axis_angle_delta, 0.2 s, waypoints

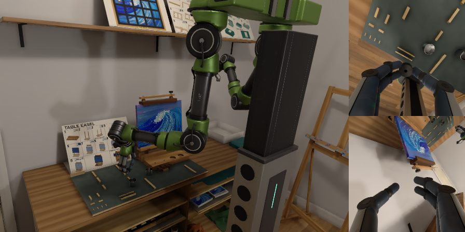R 648 -321 537, 42 70 -58, -68 67 31, 30, tips 0 -25 146, 12 23 146, -12 23 146. L 386 362 165, 0 1 -100, 42 -91 -1, 19, tips 0 18 144, 12 -18 146, -12 -18 146. Base. Camera -559 838 773, 75 -59 -29, -61 -79 6

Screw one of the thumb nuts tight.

right position: 0.2 0.3 0.0; rotation: -0.24 0.64 0.73 0.1; gripper: 3.0; thumb: 0.0 0.0 0.0; index: 0.0 0.0 0.0; middle: 0.0 0.0 0.0
left position: 0.2 0.2 -0.1; rotation: 0.02 0.81 0.58 0.1; gripper: 0.4; thumb: 0.0 -1.7 -0.7; index: 0.0 1.6 -0.6; middle: 0.0 1.5 -0.6
base: -1.6 -2.0 0.0
